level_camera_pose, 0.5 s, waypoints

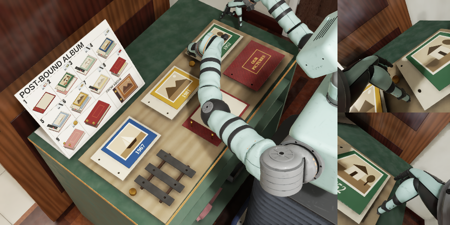R 189 1169 1266, -15 97 -19, -80 0 60, 56, tips 13 -8 104, 13 85 105, 6 36 62. L 42 1171 1067, 15 97 19, 79 0 -61, 57, tips 13 8 104, 13 -86 104, 5 -37 62. Base. Camera 1226, -5 82 57, 100 6 0
R547792566485597481420500560056t500500500i500500500m500500500 L510793517515597519579500439057t500500500i500500500m500500500 B500500500

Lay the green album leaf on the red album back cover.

R547799565485597481420500560055i500502500 L510799517514597519579500439057
